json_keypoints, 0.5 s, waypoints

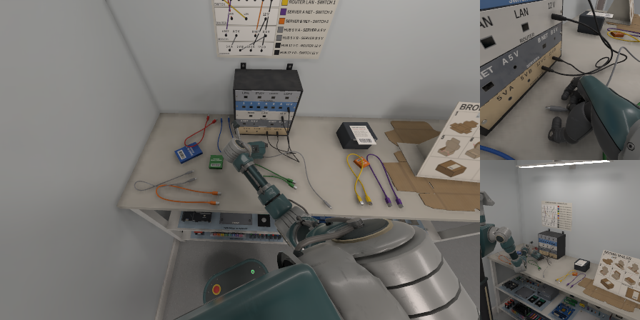R 575 -285 -2, 55 -14 -82, -24 -97 1, 22, tips 17 21 106, 17 73 108, 7 44 74, -10 40 66, -22 39 60. Base. Camera 120 -30 633, 53 -21 -82, -37 -93 0
{"arm": {"points": [509.4, -267.3, 96.9, 580.5, -264.1, -2.1, 570.2, -305.1, -1.7], "thumb": [16.8, 21.0, 106.3], "index": [16.9, 72.9, 108.0], "middle": [6.5, 43.7, 74.4], "ring": [-10.4, 40.0, 66.4], "little": [-21.6, 39.1, 59.9]}, "base": [0.0, 0.0, 0.000]}

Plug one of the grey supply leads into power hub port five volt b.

{"arm": {"points": [513.3, -277.7, 92.4, 582.1, -268.2, -6.8, 579.1, -300.8, -6.6], "thumb": [16.8, 25.8, 106.6], "index": [17.9, 64.1, 108.1], "middle": [6.5, 43.7, 74.5], "ring": [-10.5, 40.0, 66.0], "little": [-21.3, 39.0, 60.6]}}
